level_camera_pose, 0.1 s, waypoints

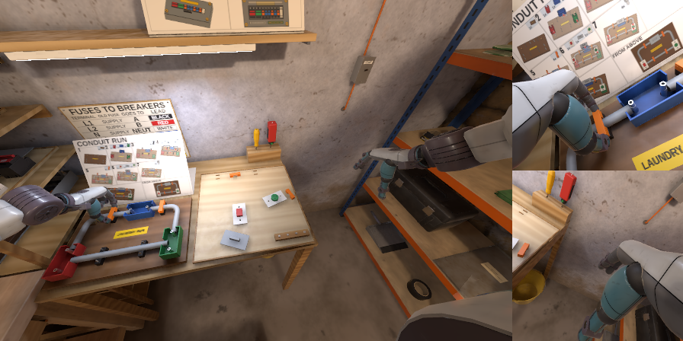R 416 463 421, 0 100 0, -14 0 99, 119, tips 21 -14 152, 30 130 154, 6 130 155. L -591 606 371, -1 100 -1, 19 -1 -98, 32, tips 22 -21 153, 22 -91 154, 9 -56 79. Base. Head -8 45. Camera 1527, 0 71 71, 100 0 0
R604616355500600500486500599119t500500500i500500500m500500500 L352651343499600499519499402032t500500500i500500500m500500500 B500500500 E500500

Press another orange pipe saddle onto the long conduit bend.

L352653343500600500518500402016t503468493i504530492m500501500
